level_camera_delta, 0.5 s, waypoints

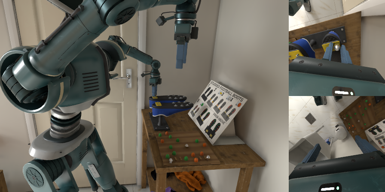R 128 96 656, 0 100 0, 28 0 96, 110. L 79 413 1280, 1 100 0, 35 0 94, 25. Base. Camera 583, 1 32 95, 100 -2 0

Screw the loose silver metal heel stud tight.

R500500500 L500500500498378500500 B500500500
